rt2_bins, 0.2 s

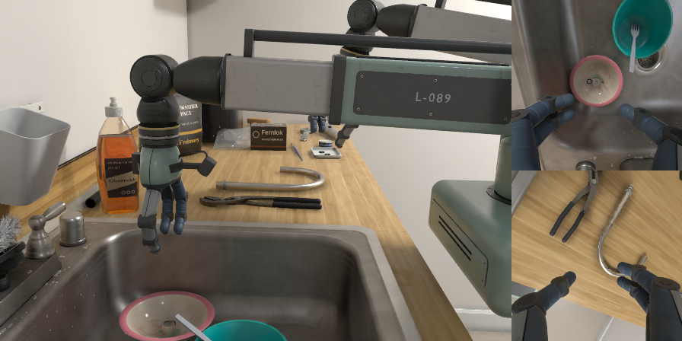R 413 442 1046, 14 25 -96, 81 53 25, 59, tips 0 -39 146, 12 37 147, -12 37 147. L 72 715 937, -1 0 -100, -100 8 1, 60, tips 0 39 138, 12 -38 138, -12 -38 139. Camera -615 523 1227, 97 7 -25, 7 -100 1

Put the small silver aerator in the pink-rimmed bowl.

0 125 123 141 128 128 128 135 128 128 128 128 128 128 128 128 128 128 128 147 128 128 128 134 128 128 128 128 128 128 128 128 128
